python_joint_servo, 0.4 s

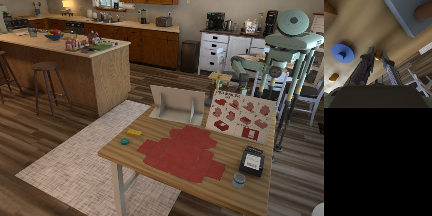R joints 74 95 -92 122 -87 86 -110, 627 -96 28, 0 0 -100, -39 -92 0, 20. Torso joints 614. Base. Camera 2332 757 927, -59 -65 -48, -75 67 2
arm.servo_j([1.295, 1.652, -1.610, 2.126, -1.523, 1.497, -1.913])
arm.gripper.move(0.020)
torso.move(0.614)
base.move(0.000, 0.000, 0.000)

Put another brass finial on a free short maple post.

arm.servo_j([1.304, 1.744, -1.455, 2.103, -1.365, 1.582, -1.898])
arm.gripper.move(0.012)
